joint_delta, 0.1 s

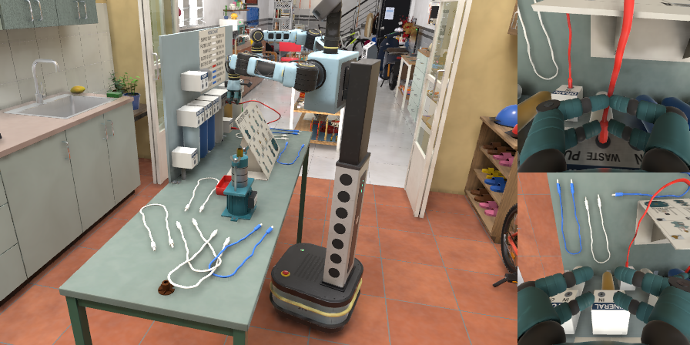R joints 117 43 -111 83 110 -92 -68, 523 -245 344, -2 -1 -100, -26 97 0, 22, tips 19 -19 109, 19 20 109, -19 20 109, -19 -19 109. L joints 95 0 -101 56 101 -84 -16, 537 -26 234, 0 0 -100, -33 94 0, 0, tips 19 12 107, 19 -1 108, -19 -10 107, -19 11 109. Torso joints 793. Base. Camera -463 1687 722, 41 -82 -40, -89 -45 3

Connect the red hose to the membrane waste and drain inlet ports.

R496496500492500501496499t500500500i500500500m500501500r500500500 L495488501462500495474500t500487490i500517482m500518484r500481481
